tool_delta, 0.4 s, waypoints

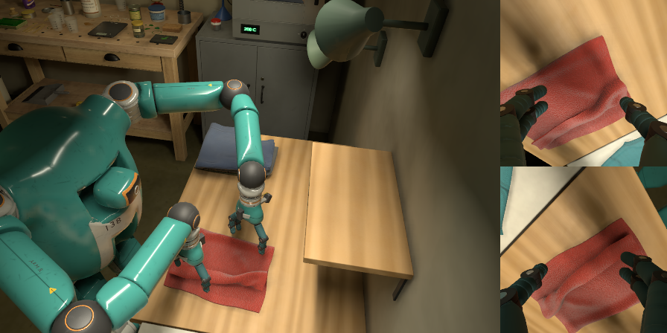R -131 884 556, 1 100 2, -68 0 74, 96, tips 0 -57 146, 12 56 147, -12 56 147. L 18 879 671, -1 99 -10, 67 -7 -74, 96, tips 0 57 146, 12 -56 147, -12 -56 147. Base. Camera 1783, 2 66 75, 100 -3 0

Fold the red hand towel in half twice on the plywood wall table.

R496483500499498475513t500494500i500506500m500506500 L498465498501501473513t500506500i500494500m500495500 B500500500
